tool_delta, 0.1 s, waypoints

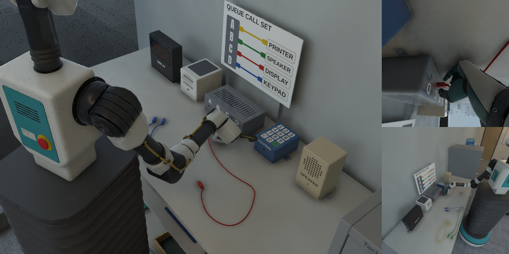R 139 1077 1274, 8 7 99, -27 96 -5, 13, tips 15 27 124, 15 67 125, 7 44 74, -10 41 66, -21 39 59. Base. Camera 1119, 0 65 76, 100 0 0

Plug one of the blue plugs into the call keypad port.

R496499476500500499500t500500500i500500500m500500500r500500499l500500500 B500500500
